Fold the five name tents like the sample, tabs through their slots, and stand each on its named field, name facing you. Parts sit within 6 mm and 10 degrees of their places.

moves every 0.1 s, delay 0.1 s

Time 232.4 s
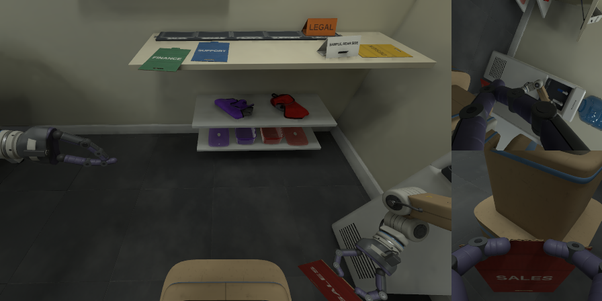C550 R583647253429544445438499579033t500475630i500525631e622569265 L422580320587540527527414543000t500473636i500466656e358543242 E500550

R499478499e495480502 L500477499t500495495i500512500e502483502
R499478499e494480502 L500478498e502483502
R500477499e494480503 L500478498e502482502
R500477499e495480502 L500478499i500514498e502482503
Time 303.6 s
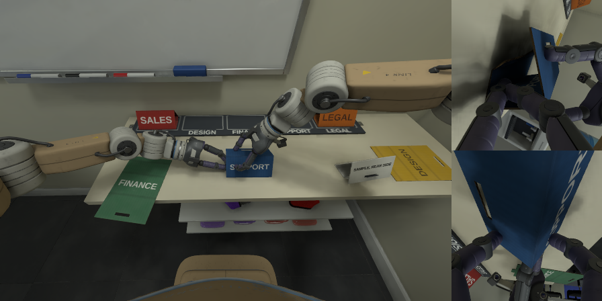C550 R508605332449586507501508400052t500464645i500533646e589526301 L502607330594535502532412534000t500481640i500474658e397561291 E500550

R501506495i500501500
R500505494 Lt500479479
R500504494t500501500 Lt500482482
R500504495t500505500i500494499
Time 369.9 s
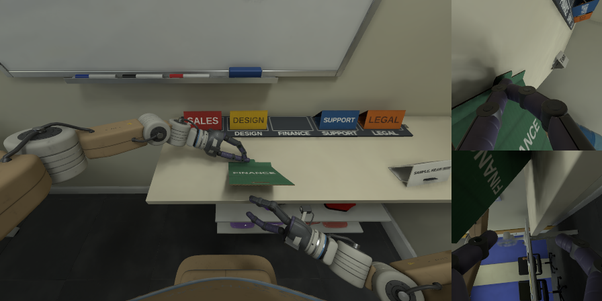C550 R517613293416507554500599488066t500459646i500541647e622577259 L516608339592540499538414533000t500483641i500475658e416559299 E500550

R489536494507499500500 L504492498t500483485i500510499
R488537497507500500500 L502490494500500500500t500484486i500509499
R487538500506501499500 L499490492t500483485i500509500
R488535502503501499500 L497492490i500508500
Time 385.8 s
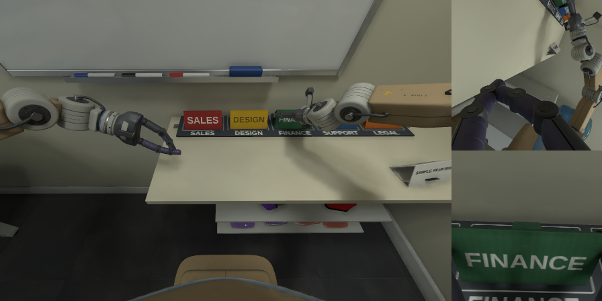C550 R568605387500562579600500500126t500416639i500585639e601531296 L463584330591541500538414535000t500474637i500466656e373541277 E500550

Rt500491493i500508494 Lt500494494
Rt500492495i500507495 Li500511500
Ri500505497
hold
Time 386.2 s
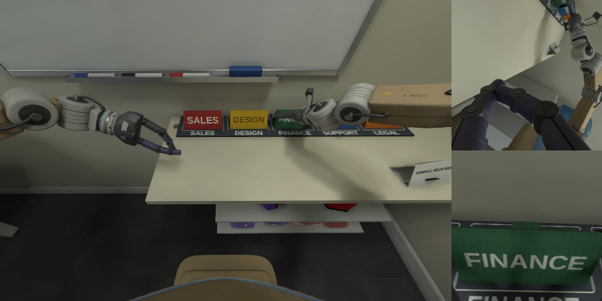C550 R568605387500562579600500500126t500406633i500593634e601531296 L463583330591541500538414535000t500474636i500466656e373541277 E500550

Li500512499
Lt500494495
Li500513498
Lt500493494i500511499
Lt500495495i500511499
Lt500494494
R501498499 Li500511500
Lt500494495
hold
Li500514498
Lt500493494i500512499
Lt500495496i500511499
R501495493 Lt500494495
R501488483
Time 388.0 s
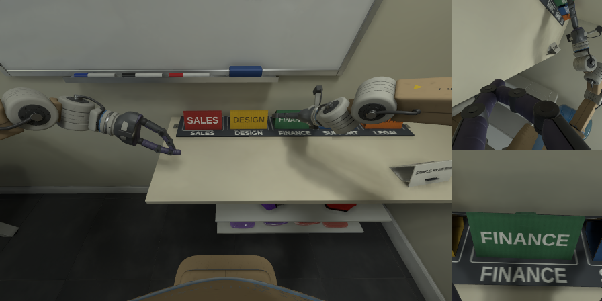C550 R568596376500562579600500500126t500406633i500594634e608526292 L463583330591541500538414535000t500474636i500466656e373541277 E500550

R504465472 Li500513499
R511467480 Lt500494495i500511499
R517469485 Li500512499
R518470488 Li500511499
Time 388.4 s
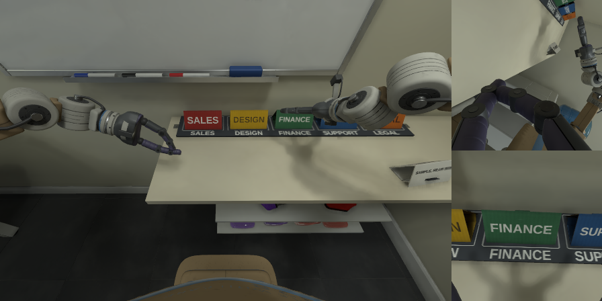C550 R571583365500561579600500500126t500406633i500594634e615518285 L463583330591541500538414535000t500474636i500467656e373541277 E500550

R514476490500500500500e510488485
R507488495 Lt500493495
Lt500495496i500511499
hold
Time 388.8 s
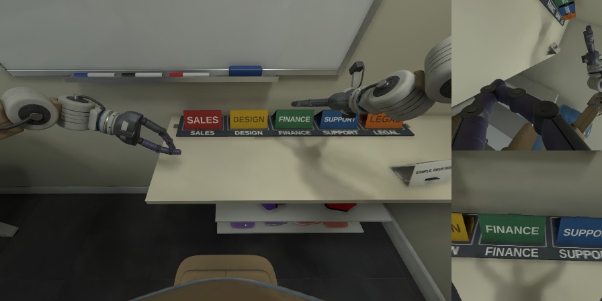C550 R576575363500561579600500500126t500406633i500594634e620513278 L463583330591541500538414535000t500473637i500466656e373541277 E500550

hold
hold
hold
Lt500495495
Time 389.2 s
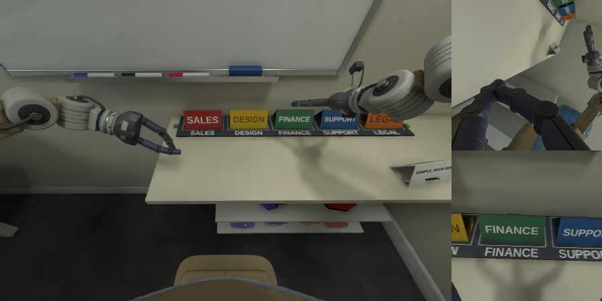C550 R576575363500562579600500500126t500406633i500594634e620513278 L463583330591541500538414535000t500474637i500466656e373541277 E500550

Li500511500
hold
hold
Li500512499
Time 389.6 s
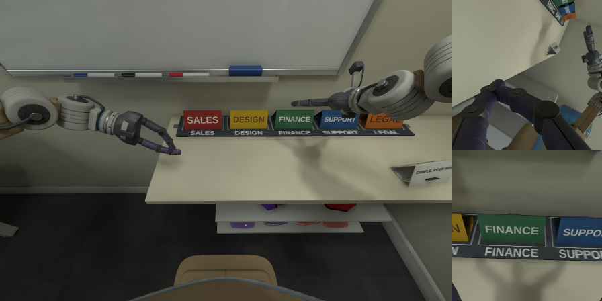C550 R576575363500562579600500500126t500406633i500594634e620513278 L463583330591541500538414535000t500474636i500466656e373541277 E500550

hold
hold
Li500511499
Lt500495496
hold
Li500511499
hold
hold
Lt500495495
Li500511500
hold
hold
hold
Li500511499
hold
Li500513498
Lt500494496i500511499
hold
hold
Lt500494495
Lt500494494
Li500511500
Lt500494494
hold
Li500514499
Li500512499
hold
Lt500494495i500513499
Li500512499
Lt500493494
Lt500493494i500511499
Lt500495496
hold
Li500512499
hold
hold
hold
Lt500495495
Li500511500
hold
hold
Li500512499
Li500513499
Li500511499
Li500513498
Li500511499
Lt500495496
hold
hold
hold
Lt500495495
hold
hold
hold
Lt500495496
hold
hold
Lt500493495i500511499
hold
Lt500495496
hold
hold
hold
hold
Li500512500
Lt500496495
Li500512500
Li500512499
Li500511499
Lt500494496i500511499
hold
Lt500492494
Lt500493494
Lt500494495
Lt500495496
hold
Li500511499
Lt500495496
hold
hold
Lt500495495
hold
hold
hold
hold
hold
Lt500495496
hold
hold
Li500511499
hold
Lt500495495i500511500
hold
hold
Li500514499
Li500512499
Lt500495496i500513498
Li500511499
hold
hold
Lt500495495
hold
hold
hold
hold
Lt500495496
hold
Li500511499
Lt500493495
hold
Lt500495496
hold
hold
hold
hold
Lt500495495i500512500
hold
Li500512500
Li500512499
Li500511499
Li500512499
Lt500495496i500511499
hold
hold
hold
hold
hold
Lt500495495
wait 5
Lt500495496
hold
Li500511499
hold
hold
hold
hold
Li500511500
Lt500495495
done
